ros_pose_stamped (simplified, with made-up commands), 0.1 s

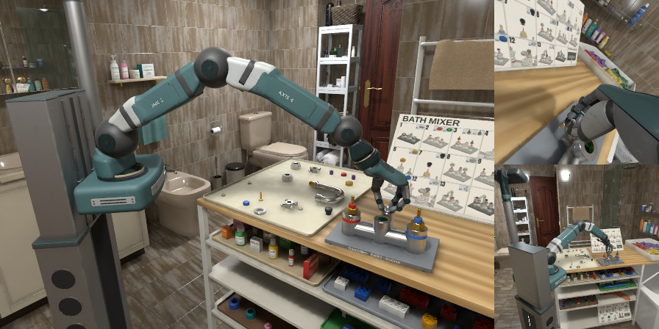R 771 -161 969, 5 11 -99, 92 -40 0, 9, tips 16 34 125, 24 56 126, 6 60 124. Base. Camera 358 -923 1359, 6 95 -31, 100 -8 -4
pose: {position: {x: 0.7710, y: -0.1607, z: 0.9695}, orientation: {x: -0.835, y: -0.547, z: -0.050, w: 0.033}}
gripper: {position: 0.0093}
thumb: {thumb_x: 0.0157, thumb_y: 0.0336, thumb_z: 0.1245}
index: {index_x: 0.0241, index_y: 0.0562, index_z: 0.1256}
middle: {middle_x: 0.0063, middle_y: 0.0595, middle_z: 0.1240}
base: {forward: 0.0000, left: 0.0000, turn_left: 0.000}

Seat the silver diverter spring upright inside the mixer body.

pose: {position: {x: 0.7709, y: -0.1603, z: 0.9682}, orientation: {x: -0.835, y: -0.546, z: -0.049, w: 0.034}}
gripper: {position: 0.0104}
thumb: {thumb_x: 0.0158, thumb_y: 0.0343, thumb_z: 0.1243}
index: {index_x: 0.0240, index_y: 0.0559, index_z: 0.1255}
middle: {middle_x: 0.0065, middle_y: 0.0617, middle_z: 0.1251}
base: {forward: -0.0001, left: 0.0000, turn_left: 0.000}
